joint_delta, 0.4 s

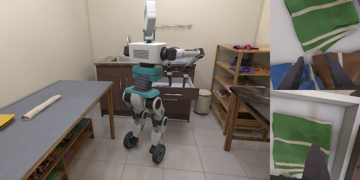R joints 89 33 -124 82 -82 53 109, 498 -209 702, -1 6 -100, -89 -46 -2, 0. L joints 73 2 -100 60 79 -65 -10, 515 -36 698, 7 -10 -99, -95 -31 -3, 53. Torso joints 320. Base. Camera -1263 -847 1351, 74 57 -35, 60 -80 -2

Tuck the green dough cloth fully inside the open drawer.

R500509499499506510487500 L495486507480507496490500 B500500500
